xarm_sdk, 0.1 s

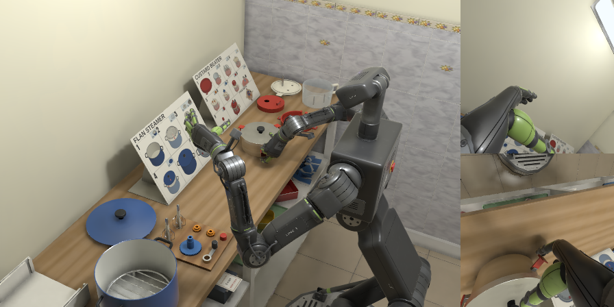R 471 -254 71, 73 -53 -43, -2 62 -79, 94, tips 15 -8 124, 23 98 127, 6 103 125, -10 40 66, -21 39 60. L 464 265 500, 33 -94 0, -92 -32 -24, 96, tips 15 12 123, 21 -106 124, 4 -106 125, -13 -107 122, -28 -104 102. Base. Camera -245 1531 1400, 36 -73 -58, -89 -45 1
right.set_servo_cartesian([470.6, -253.8, 71.4, -119.0, 26.2, -139.9])
right.set_gripper_position(829)
right.move_thumb(15.0, -8.4, 124.2)
right.move_index(23.2, 97.9, 126.7)
right.move_middle(6.2, 102.5, 125.3)
right.move_ring(-10.0, 40.2, 65.9)
right.move_little(-21.4, 39.0, 59.6)
left.set_servo_cartesian([463.8, 264.8, 500.0, -91.0, -75.9, -159.9])
left.set_gripper_position(850)
left.move_thumb(15.0, 12.0, 123.1)
left.move_index(21.1, -105.6, 124.2)
left.move_middle(4.0, -106.2, 125.3)
left.move_ring(-12.6, -106.9, 121.5)
left.move_little(-28.1, -104.4, 102.2)
base.move(0.0, 0.0, 0.0)

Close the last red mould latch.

right.set_servo_cartesian([473.4, -256.3, 88.8, -119.0, 26.2, -139.7])
right.set_gripper_position(830)
right.move_thumb(15.4, -8.6, 124.3)
right.move_index(23.4, 101.7, 125.6)
right.move_middle(6.1, 102.7, 124.9)
right.move_ring(-10.0, 40.2, 65.7)
right.move_little(-20.7, 39.0, 58.8)
left.set_servo_cartesian([463.5, 265.2, 500.0, -90.9, -75.9, -159.9])
